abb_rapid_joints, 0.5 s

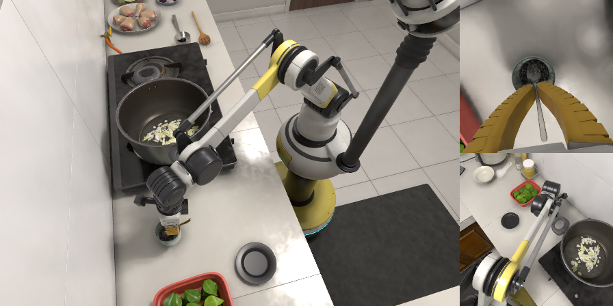R joints -27 42 112 -3 86 -144, 650 305 897, 8 -1 -100, -15 -99 0, 3. Torso joints 9. Camera 574 680 1782, -15 -56 -82, -97 26 0
MoveAbsJ [-27.2,42.4,111.6,-2.7,86.1,-143.9], vmax, fine, tool0;
g_MoveTo 3.0;
Set_torso [8.8];

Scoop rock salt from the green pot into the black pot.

MoveAbsJ [-30.0,37.2,116.9,-10.6,77.4,-140.1], vmax, fine, tool0;
g_MoveTo 0.0;
